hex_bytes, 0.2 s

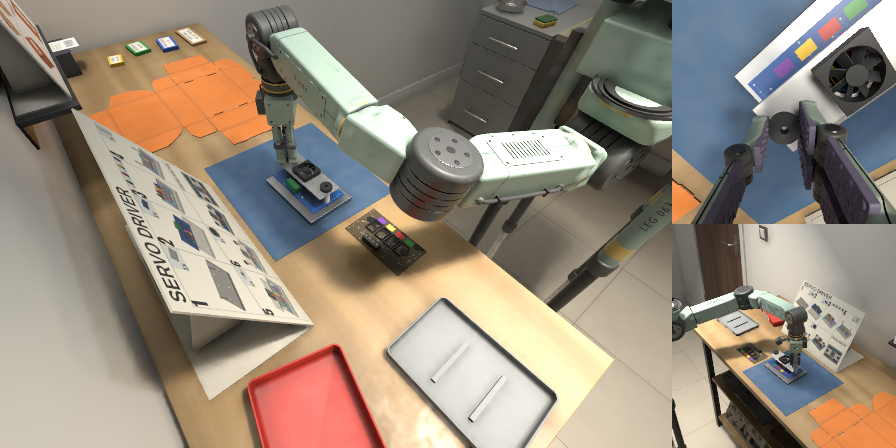R -102 484 593, 0 100 0, 1 0 -100, 23. Base. Camera 564, 1 78 62, 100 -1 0

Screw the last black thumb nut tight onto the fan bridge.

80D7FB8028037FBD4ED5B800800800
